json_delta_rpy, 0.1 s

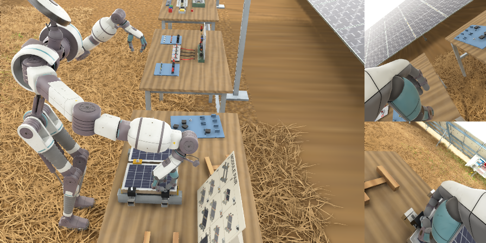R 722 -647 118, 1 0 -100, -94 -35 -1, 0, tips 25 43 134, 28 71 136, 9 55 80. L 445 524 290, 0 1 -100, -100 0 0, 40, tips 21 -28 153, 33 -89 155, 9 -88 155. Base. Camera 807 -1739 1232, -1 83 -56, 100 3 2

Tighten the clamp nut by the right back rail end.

{"right": {"thumb": {"thumb_x": -1.1, "thumb_y": -5.1, "thumb_z": 4.3}, "index": {"index_x": -1.5, "index_y": 5.2, "index_z": 3.8}}, "left": {"grip": 0.33}}
